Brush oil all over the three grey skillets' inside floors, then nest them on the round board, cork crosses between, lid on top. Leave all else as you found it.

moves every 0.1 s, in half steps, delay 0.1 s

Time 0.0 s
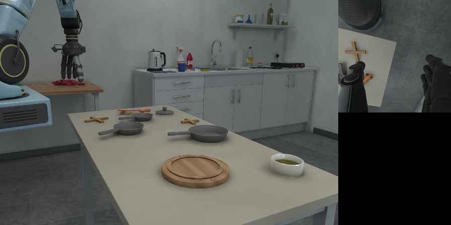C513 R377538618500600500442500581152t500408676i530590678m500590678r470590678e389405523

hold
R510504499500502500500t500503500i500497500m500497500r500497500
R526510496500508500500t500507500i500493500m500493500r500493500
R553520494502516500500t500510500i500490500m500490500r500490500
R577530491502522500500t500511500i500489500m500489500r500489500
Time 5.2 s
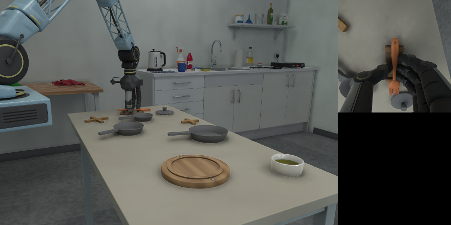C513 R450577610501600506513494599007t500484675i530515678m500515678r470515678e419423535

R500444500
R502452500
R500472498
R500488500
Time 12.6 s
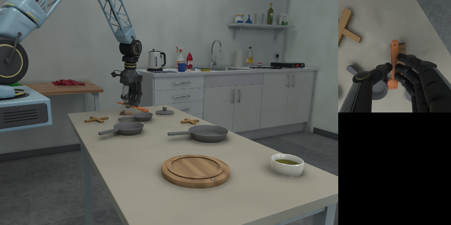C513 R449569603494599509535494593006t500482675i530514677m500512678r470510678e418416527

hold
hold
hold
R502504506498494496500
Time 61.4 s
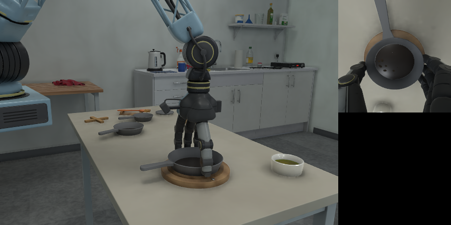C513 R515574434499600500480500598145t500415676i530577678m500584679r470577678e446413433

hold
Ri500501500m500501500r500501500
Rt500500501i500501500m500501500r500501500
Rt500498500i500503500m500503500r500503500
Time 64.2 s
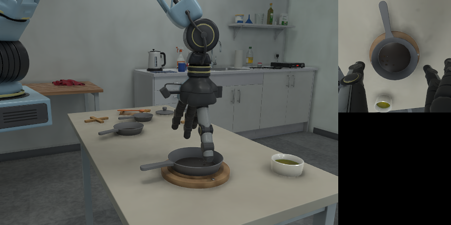C513 R515564434499600499480500598152t500407676i530624657m500590678r470624657e440408434

R467500550502496500500t500510500m500490500
R453500575502494500500t500511500m500490500
R442500590502492500500t500510499m500490499
R435500596500490500500t500508499m500490499
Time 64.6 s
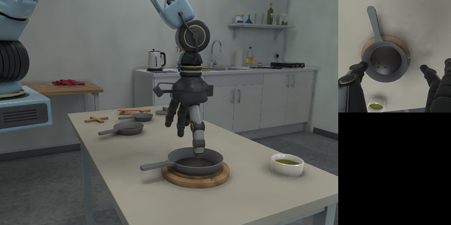C513 R508564446499600500477499597136t500419676i530624657m500579679r470625657e435405440

R433500596502490502500t500507499m500490499
R435500598502490502500t500506500m500490500
R437500598502492500500t500507500m500489500
R435500598502492500500t500507500m500488500
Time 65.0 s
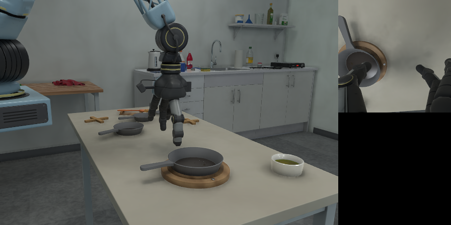C513 R494564466498600500470499595116t500427676i530624657m500566678r470625657e430400450

R435500598502490502500t500508500m500488500
R435502596504490502500t500508500m500488500
R435502598504492502500t500509500m500488499
R435500596502492500500t500509500m500488494
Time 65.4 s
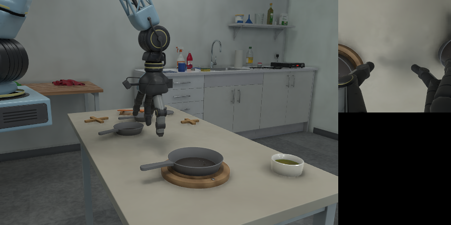C513 R481564486498600501464498593094t500435676i530624657m500552678r470625657e425398459

R435502598502490500500t500509500m500488489
R435502598502490502500t500509500m500489485
R435500598504490502500t500509500m500490487
R435500598504492502500t500509498m500490492
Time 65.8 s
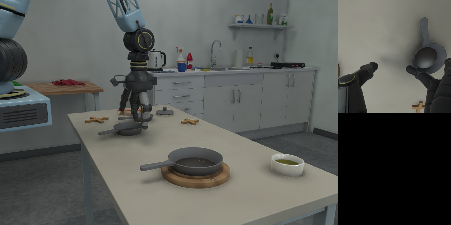C513 R469565504498600502459498591072t500443676i530624657m500538668r470625657e423397466

R433502598502492502500t500511493m500491497
R435502596502490500500t500512488m500497500
R435502596502490500500t500512484m500496500
R435500596504492502500t500511487
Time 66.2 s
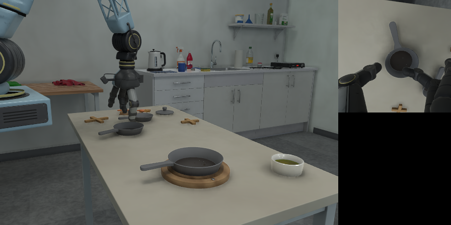C513 R454565526498600502452497588047t500458668i530624657m500528660r470625657e420397478

R435500598504490502500t500509492
R435500598502490500500t500507497
R435502598502490500500t500506500
R435502598502492502500t500497504i500499502m500494498r500498502
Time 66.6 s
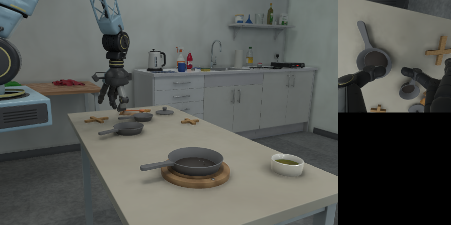C513 R442565544497600503447496585035t500468657i530624657m500526660r470625657e418398486

R435502596504492502500t500503501i500501500m500499500r500500501
R435500596504490502500
R437506594502490500500m500503501
R440512588502492500500
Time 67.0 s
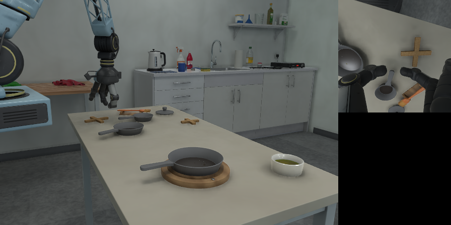C513 R427565567496600504441495581030t500471658i530625657m500524660r470624658e416402501

R449524573502494500500m500501500r500501499
R467534548502496500500
R484536525
R493524508r500502498
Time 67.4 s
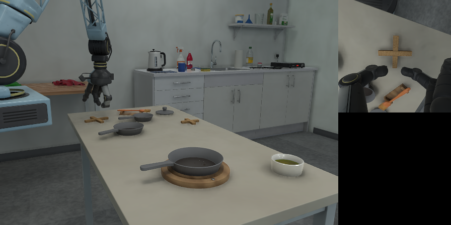C513 R418571580496600504438495578030t500472658i530623658m500525660r470623658e417407513

R500510500
R502502498502498500500
hold
R500500500
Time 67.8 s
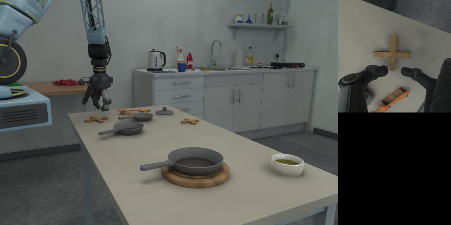C513 R418573580496600505437494578030t500472658i530623658m500525660r470623659e417408514

hold
R502508498
R504518496
R506530496
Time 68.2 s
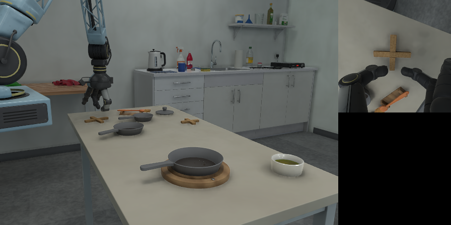C513 R418574580496600505437494578030t500472658i530623658m500525660r470623659e418409515

R504538498
R502538498
R500532498
R498520500
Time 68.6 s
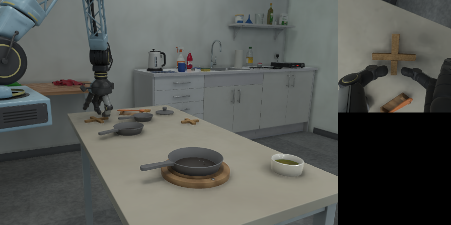C513 R419582580496600505437494578030t500472658i530623658m500525660r470623659e420413520

R500512500
hold
hold
hold
